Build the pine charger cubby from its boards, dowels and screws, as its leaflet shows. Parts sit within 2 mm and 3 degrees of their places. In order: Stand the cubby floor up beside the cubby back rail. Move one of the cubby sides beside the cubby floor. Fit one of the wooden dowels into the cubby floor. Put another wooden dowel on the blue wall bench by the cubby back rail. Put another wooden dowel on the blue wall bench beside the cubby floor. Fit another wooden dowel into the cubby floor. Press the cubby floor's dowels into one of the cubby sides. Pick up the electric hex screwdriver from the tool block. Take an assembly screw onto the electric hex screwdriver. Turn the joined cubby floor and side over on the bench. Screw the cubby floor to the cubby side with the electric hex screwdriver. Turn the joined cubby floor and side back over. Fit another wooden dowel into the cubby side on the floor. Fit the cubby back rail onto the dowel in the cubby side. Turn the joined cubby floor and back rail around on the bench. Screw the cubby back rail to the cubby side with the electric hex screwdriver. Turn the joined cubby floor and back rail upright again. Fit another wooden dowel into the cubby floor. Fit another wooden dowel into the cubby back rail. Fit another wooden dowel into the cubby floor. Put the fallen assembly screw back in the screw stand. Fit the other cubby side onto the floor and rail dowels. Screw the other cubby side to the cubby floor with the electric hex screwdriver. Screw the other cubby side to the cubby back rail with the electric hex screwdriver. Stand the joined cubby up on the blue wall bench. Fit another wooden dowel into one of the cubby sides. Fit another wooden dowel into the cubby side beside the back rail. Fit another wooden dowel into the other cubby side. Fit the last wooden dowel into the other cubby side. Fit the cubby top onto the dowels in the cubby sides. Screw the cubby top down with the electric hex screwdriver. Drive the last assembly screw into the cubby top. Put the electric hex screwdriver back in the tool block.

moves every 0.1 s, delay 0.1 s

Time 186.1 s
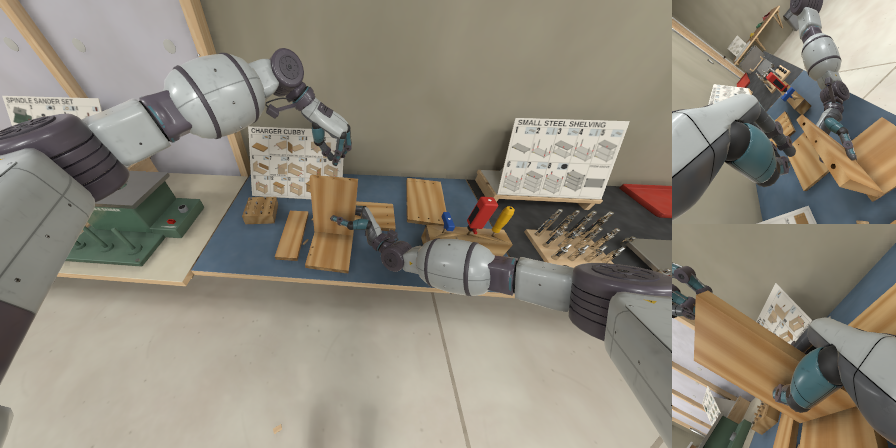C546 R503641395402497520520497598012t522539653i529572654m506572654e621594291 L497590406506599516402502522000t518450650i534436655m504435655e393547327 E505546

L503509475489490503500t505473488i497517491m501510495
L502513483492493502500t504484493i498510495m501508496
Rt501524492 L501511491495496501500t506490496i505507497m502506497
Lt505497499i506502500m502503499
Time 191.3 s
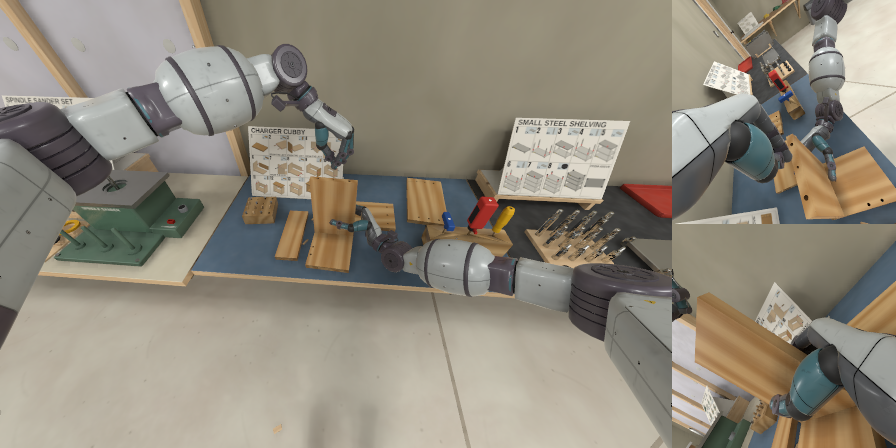C546 R503642395402497520520497598046t521524653i529591655m506591654e621594291 L498588395499600500400499506000t514441647i527442652m502435654e390542326 E505546

R539498493e523486487 Lt501506501i501494503m501501500
R541498492e524486486 Lt500511503i500491504m500499501
R539499491e523486486 Lt500510503i501492503
R538499492e521486486
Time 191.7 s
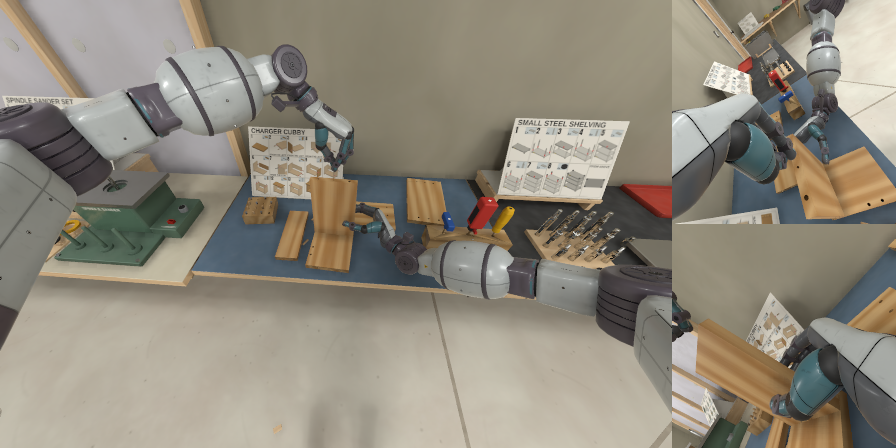C546 R516642392402498521521497598046t521524653i529591655m506591654e628589287 L498589395499600500400499506000t518444647i533439654m504435655e390543326 E505546

R528499495e514489490 Lt501494498i499505498m501503498
R513500497 Lt504477491i498516492m502508495
Lt506465484i497524488m502513493
Lt505474488i496516491m501510495
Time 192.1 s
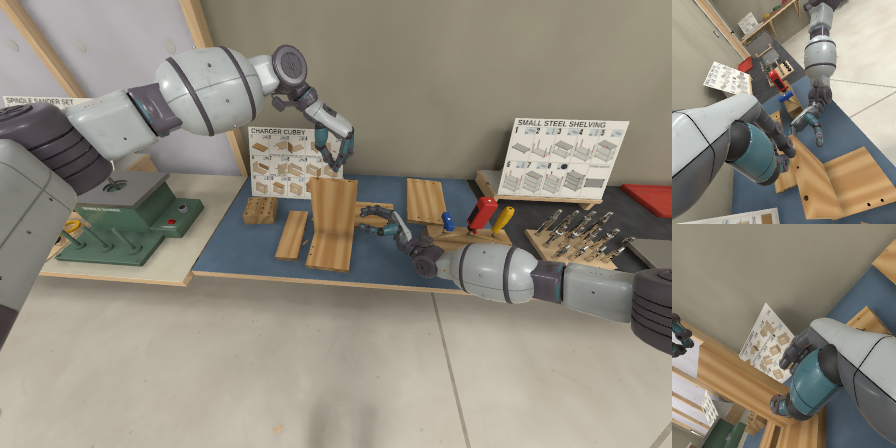C546 R528642390402497521521497598046t521524653i529591655m506591654e634585283 L498589395499600500400499506000t519445648i534440654m504436654e390543326 E505546

Lt503485493i498508496m501507496
Lt505492496i505506498m503506498
Lt505499499i506500501m503504499 E496499
Lt501507502i501494504m502501501 E477492
